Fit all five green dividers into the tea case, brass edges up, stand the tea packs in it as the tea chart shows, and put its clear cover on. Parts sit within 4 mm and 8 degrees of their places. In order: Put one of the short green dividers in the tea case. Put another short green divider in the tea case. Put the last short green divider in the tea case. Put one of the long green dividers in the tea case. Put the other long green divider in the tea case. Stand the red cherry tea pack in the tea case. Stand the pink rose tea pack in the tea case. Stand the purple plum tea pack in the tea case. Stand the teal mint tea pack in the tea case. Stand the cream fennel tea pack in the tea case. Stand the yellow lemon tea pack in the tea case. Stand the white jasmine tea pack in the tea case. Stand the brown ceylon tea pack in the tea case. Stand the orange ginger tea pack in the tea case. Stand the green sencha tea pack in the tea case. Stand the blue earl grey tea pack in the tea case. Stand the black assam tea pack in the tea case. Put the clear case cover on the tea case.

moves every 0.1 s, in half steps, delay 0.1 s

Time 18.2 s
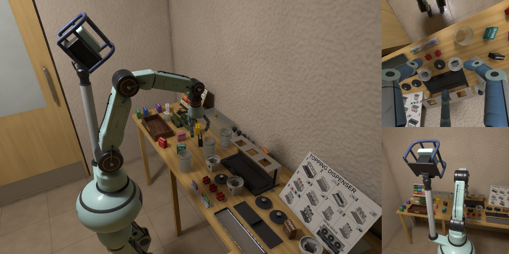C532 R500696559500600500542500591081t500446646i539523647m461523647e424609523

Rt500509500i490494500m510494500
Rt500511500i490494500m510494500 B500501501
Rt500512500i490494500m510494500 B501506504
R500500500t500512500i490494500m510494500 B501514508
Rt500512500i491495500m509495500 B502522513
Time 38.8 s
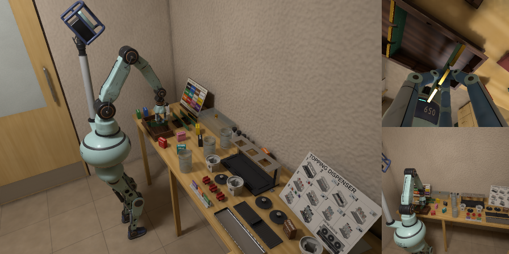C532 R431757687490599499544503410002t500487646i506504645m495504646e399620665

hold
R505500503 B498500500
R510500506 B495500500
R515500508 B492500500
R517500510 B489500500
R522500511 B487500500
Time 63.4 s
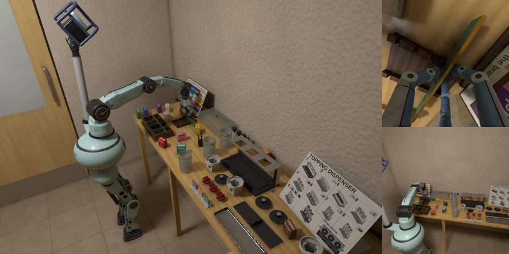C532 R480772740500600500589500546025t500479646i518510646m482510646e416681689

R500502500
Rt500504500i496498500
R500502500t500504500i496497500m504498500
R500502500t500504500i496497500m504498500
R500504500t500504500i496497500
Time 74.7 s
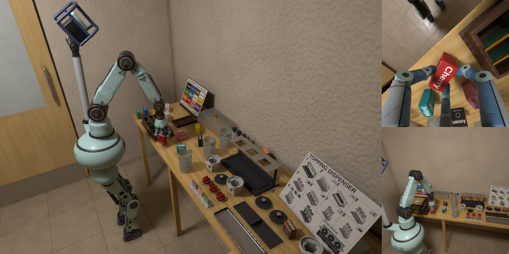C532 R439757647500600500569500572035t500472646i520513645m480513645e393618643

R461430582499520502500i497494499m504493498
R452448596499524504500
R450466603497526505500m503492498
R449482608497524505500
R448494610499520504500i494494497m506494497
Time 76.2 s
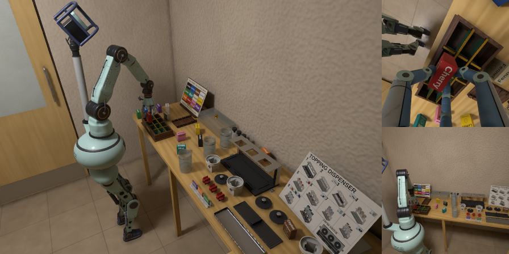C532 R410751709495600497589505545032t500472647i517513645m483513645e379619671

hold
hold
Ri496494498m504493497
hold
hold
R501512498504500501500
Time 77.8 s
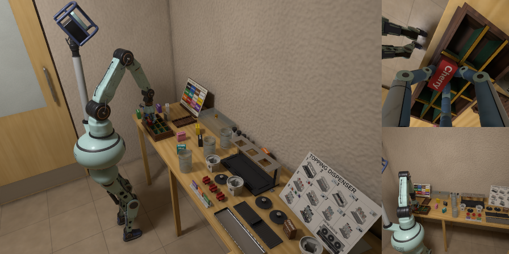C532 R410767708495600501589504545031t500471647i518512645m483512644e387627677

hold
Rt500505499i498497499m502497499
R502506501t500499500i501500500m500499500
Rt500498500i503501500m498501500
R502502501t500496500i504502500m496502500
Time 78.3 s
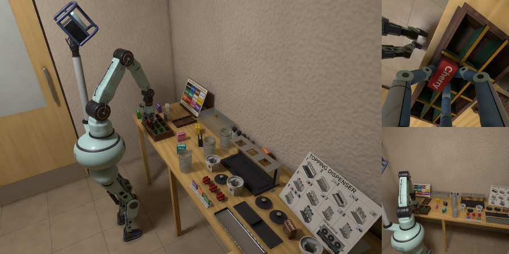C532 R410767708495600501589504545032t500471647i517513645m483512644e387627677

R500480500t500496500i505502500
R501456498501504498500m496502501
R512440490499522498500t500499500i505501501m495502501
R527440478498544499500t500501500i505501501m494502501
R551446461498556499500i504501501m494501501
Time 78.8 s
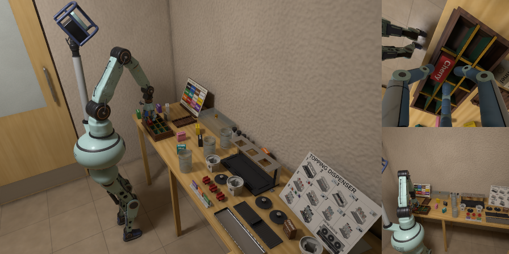C532 R411759707496600501592503539042t500466646i523515645m479515645e383622673

R570456447498560499500i503501501m496501501
R584466437498560499500m497500501
R587478432496558499500
R588492430496558499500
R591504431498556499500
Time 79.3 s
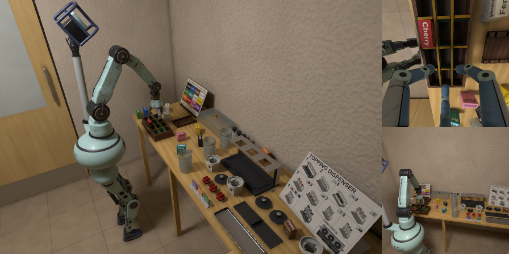C532 R432748691497600501598503480048t500467646i527516646m472516646e388618659

R593508430498554499500i501500500
R592508429498552499500
R593510430497552497500
R591514431497554497500
R587522434497556497500
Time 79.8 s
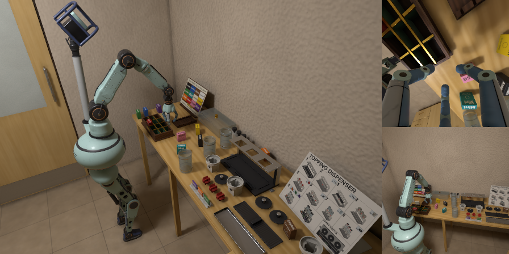C532 R454749673498600501579502439049t500468646i528516646m472516646e398623653

R579530441499556496500
R558538457499552496500
R535540476499542498500
R514526492499524498500
R504508499
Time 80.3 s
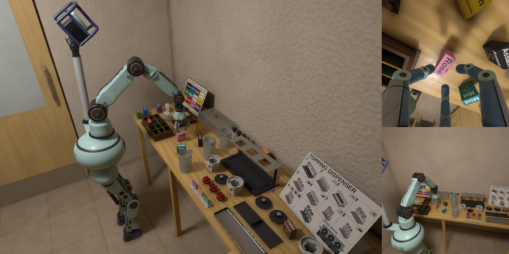C532 R472759659499600500539501408049t500468646i528516646m472516646e412634648

hold
hold
hold
hold
hold
R498520499t500495500i505503500m495503500
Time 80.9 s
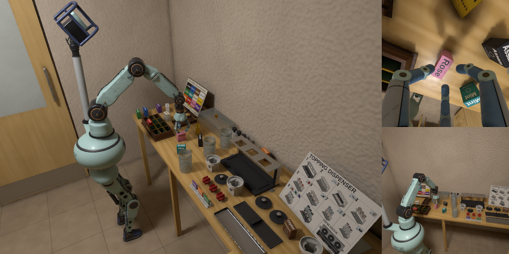C532 R472759659500600500538500407049t500468646i528516646m472516646e412634648

R495540497500498500500
R496546499
R498536501t500498500
R500520500
R500506500
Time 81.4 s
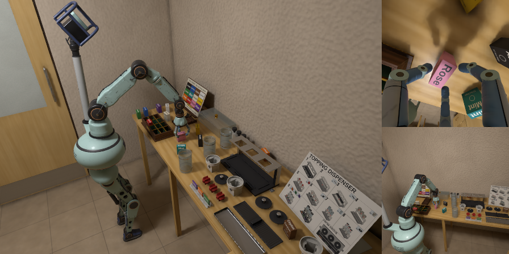C532 R471768659500600500539500408060t500462646i533519646m467519646e415638649

hold
hold
R500502500t500505500i496498500m504498500
hold
R500502500t500505500i496498500
R500502500t500505500i496498500m504498500
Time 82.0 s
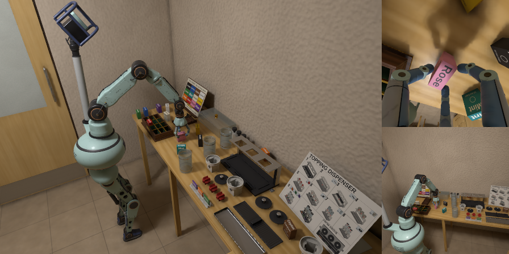C532 R471768659500600500539500408053t500466646i530518646m470517646e416639649

R500504500t500505500i496498500
Rt500505500i496498500m504498500
R500502500t500505500i496498500m503498500
Rt500499500i496497500m503498500
R500500500t500499500m499500500
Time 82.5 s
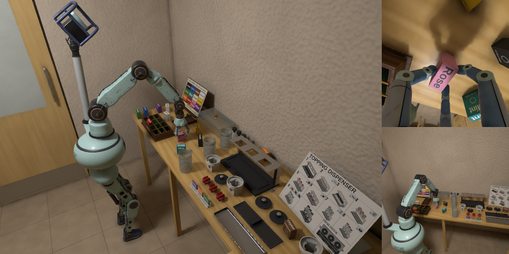C532 R471769659500600500539500408042t500471647i525515647m475515646e416639649

R500494500i496497500
R500474500i496497500
R498452501500496500500t500504499i497498499m504497499
R488436508498474501500t500508497i494496497m509495497
R471430516499450502500t500511496i491494495m512493496
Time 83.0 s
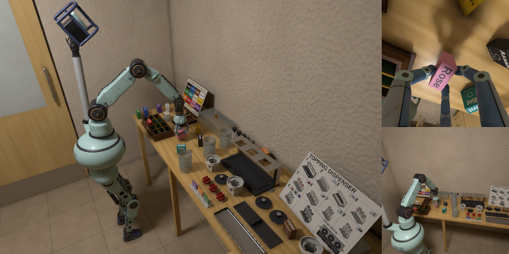C532 R471762659500600500542500409040t500471647i521513647m475515646e413636648

R448432531499438502500i492493496m508494497
R426440541499436502500t500510497i493492497
R413450547499436504500i496493498m502494499
R408458551499436504500i497492498
R407470555499436504500
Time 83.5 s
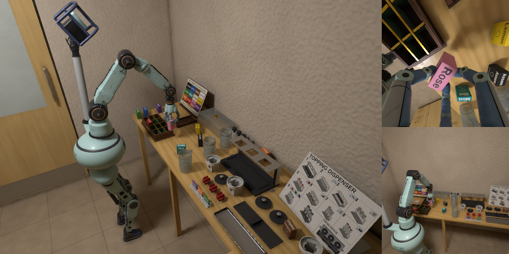C532 R454745669499600498585500447033t500472646i517513645m480513645e398622651

R406478557502436506500
R407484559502436506500
R407490559502434506500t500510497i498492498m502493499
R412502556502432506500
R421512551502432506500
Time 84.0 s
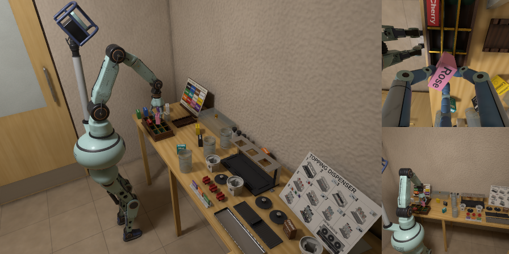C532 R426741686497600497599503512033t500471647i518512645m481512645e380613656

R444524536502442506500i498492498m501494498
R467532522502454506500
R486524510501474504500
R497510503t500511496i499492498m500493499
hold
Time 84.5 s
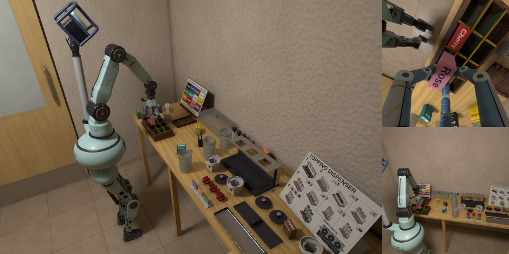C532 R418746692495600496589506545033t500471647i518511645m481512645e380615660

hold
hold
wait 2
R500506500496500495500
R499514502495502491500
R499530502496502493500
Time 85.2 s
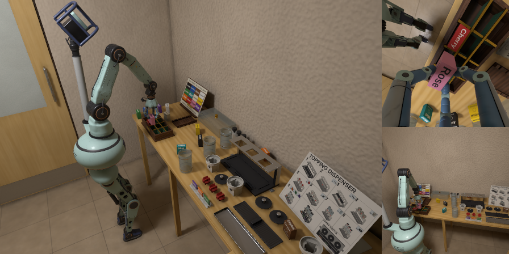C532 R418747692497600495590505544033t500471647i518511645m480512645e380615662

R500544500497500497500
R500550500
R500550500
R500548500m499493499
R498546501
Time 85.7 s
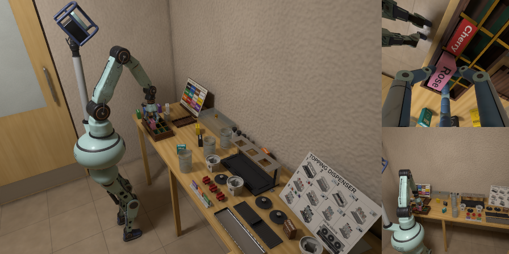C532 R418759692499600493590504544033t500471647i518511645m480512645e387622668

R498538501
R500528500
R500516500
hold
R499504498t500511497i494496498m507497497
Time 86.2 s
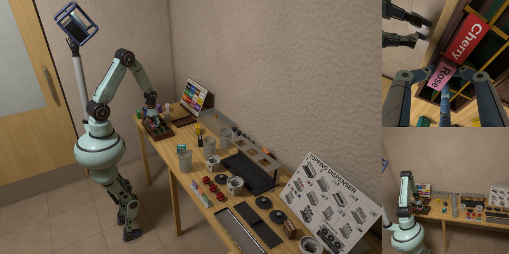C532 R418767692499600493590503544033t500470647i518511644m480511645e390625671

hold
hold
R502504499t500505499i498497499m501497499
R504504501t500499500i501499500m498499501
Rt500497500i503500500m496500501
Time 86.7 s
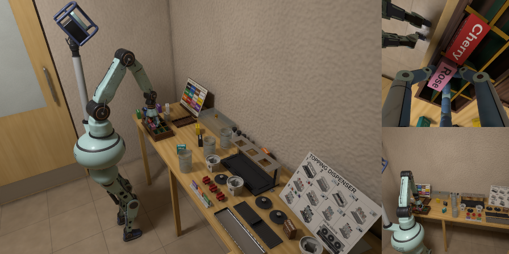C532 R418767692499600493590504544031t500471647i516512644m483513644e390625671

R502500499t500496500i505501501m494501501
R502478499t500496500i505501500
R501454502m497501500
R499438517i502501500
R500436537502502499500t500501500i504502501m497502500
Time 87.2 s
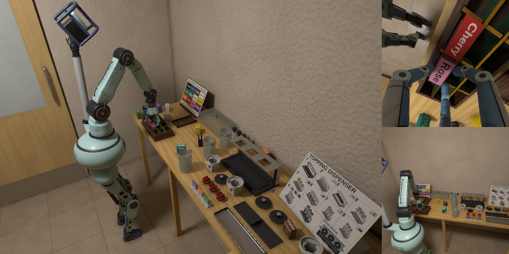C532 R418762693500600493590503544041t500466647i521513644m477513646e388623669

R503440572t500502500i505502502m496502501
R503450599502502499500i505502502
R503464615504502501500
R505476623
R503492624504502501500i502501500m499501500
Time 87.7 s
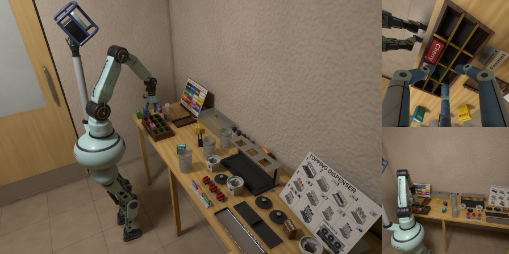C532 R419747713500600496591502542047t500467647i526516646m473515646e381620672

R504504626506502500500
R504510626
R504512626504500499500
R503514624
R501518624
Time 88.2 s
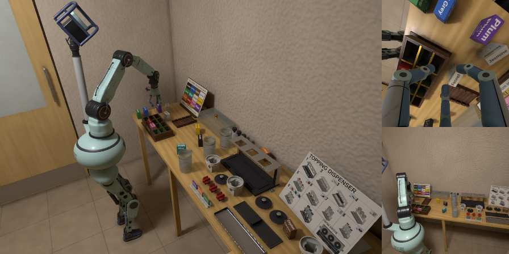C532 R421748751500600498591501542049t500467647i528517646m472516646e383637693

R502526620
R502534612504502499500
R504542582
R502544553
R503530524
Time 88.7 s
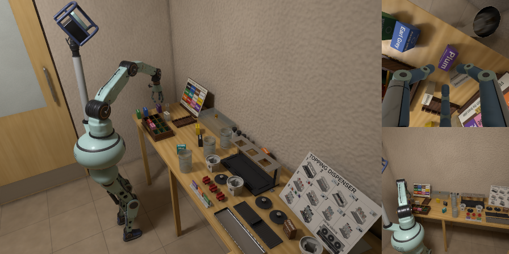C532 R421755777500600499591501541049t500467647i528517646m472516646e384657707

hold
hold
hold
hold
hold
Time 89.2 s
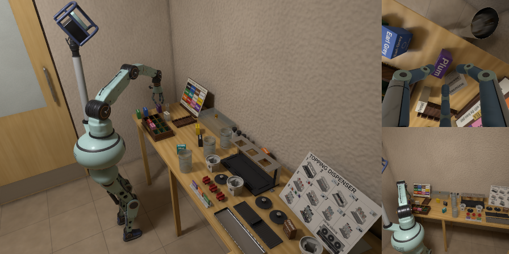C532 R422759780500600500591500541049t500467647i528517646m472516646e384662709

hold
R499522496500496500500t500495500i505502500m495503500
R498542494500494500500
R499546496m496502500
R499538498
R500522500
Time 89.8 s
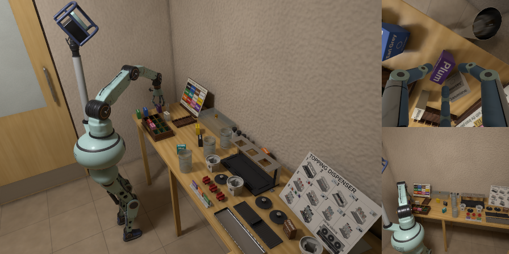C532 R421766779500600500590500543059t500463647i533518647m468519646e385666710

R500508500
hold
hold
R500502500t500505500i496498500m504498500
hold
R500502500t500505500i496498500m504498500
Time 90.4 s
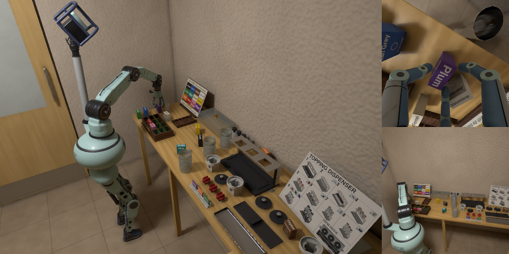C532 R421769779500600500590500543055t500465647i532518647m469518646e385667710

R500502500t500505500i496498500m504498500
R500504500t500505500i496498500m504497500
Rt500505500i496498500m504497500
R500502500t500505500i496498500m504497500
Rt500500499i496498500m501499500
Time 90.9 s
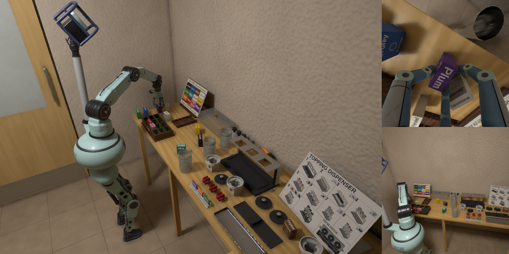C532 R421769779500600500590500543044t500471647i527515647m474515647e385667710

R500500500t500500499i496497500m499500500
R500494500i496497500m499500500
R500474500i499499500m501499500
R499452496t500505499i496497498m506496498
R500438479t500509497i492494496m510494496
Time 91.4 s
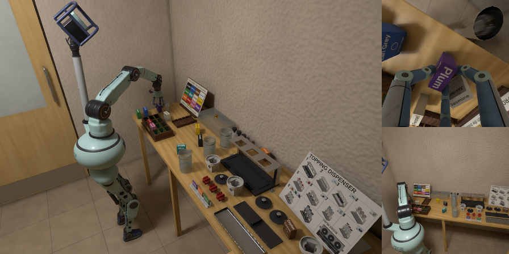C532 R421765779500600500590500543041t500470647i523514647m475515647e385663709

R501432458501500502500t500510497i490493495m511493496
R502430427m507494497
R503434399499498502500t500511497i495493498
R503440385i497493499m502494499
R504450381497500503500t500510497
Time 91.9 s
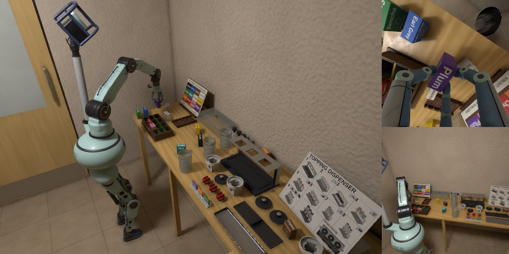C532 R422748761500600501590500544032t500472647i518513645m482513645e383638694

R507464378m501493499
R510474373497500503500i498492497
R510484371495500504500
R510490371495500504500i494494497m506495497
R510494373497500503500
